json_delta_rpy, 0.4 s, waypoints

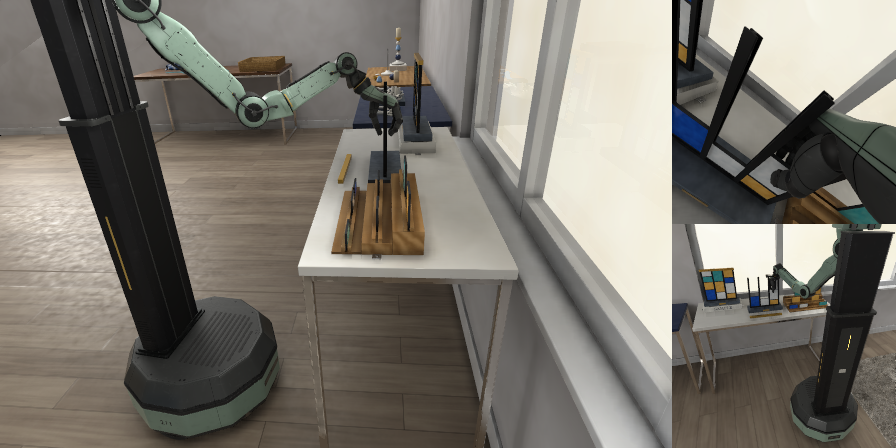R 683 373 984, 4 0 -100, 98 17 4, 19, tips 20 37 149, 27 75 150, 5 75 150, -16 75 145. Base. Camera 876 -1089 1381, -23 86 -46, 97 23 -5

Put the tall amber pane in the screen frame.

{"arm": {"position": {"x": -0.9, "y": 0.0, "z": 14.2}, "grip": 0.18, "thumb": {"thumb_x": 0.1, "thumb_y": -0.1, "thumb_z": 0.0}, "index": {"index_x": 0.0, "index_y": 1.0, "index_z": 0.0}, "middle": {"middle_x": 0.0, "middle_y": 0.7, "middle_z": 0.0}, "ring": {"ring_x": 0.0, "ring_y": 0.8, "ring_z": 0.0}}}
